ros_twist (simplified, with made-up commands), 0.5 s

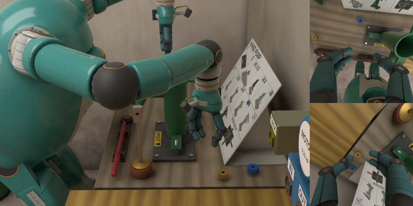R 490 -236 144, 1 1 -100, -68 73 0, 36, tips 0 -27 145, 12 26 146, -12 26 146. L 376 121 268, 1 2 -100, 9 -100 -2, 50, tips 0 38 145, 12 -30 147, -12 -30 147. Base. Camera 437 -1281 757, -7 90 -44, 100 6 -4

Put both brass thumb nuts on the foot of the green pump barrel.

right_twist: {linear: {x: 0.076, y: 0.018, z: -0.134}, angular: {x: 0.00, y: 0.00, z: 0.51}}
right_gripper: {position: 0.037}
right_thumb: {thumb_x: 0.000, thumb_y: 0.000, thumb_z: 0.000}
right_index: {index_x: 0.000, index_y: 0.000, index_z: 0.000}
right_middle: {middle_x: 0.000, middle_y: 0.000, middle_z: 0.000}
left_twist: {linear: {x: -0.024, y: 0.192, z: -0.103}, angular: {x: -0.01, y: 0.00, z: 0.10}}
left_gripper: {position: 0.029}
left_thumb: {thumb_x: 0.000, thumb_y: -0.015, thumb_z: -0.001}
left_index: {index_x: 0.000, index_y: 0.007, index_z: -0.001}
left_middle: {middle_x: 0.000, middle_y: 0.009, middle_z: -0.001}
cmd_vel: {linear: {x: 0.000, y: 0.000}, angular: {z: 0.000}}
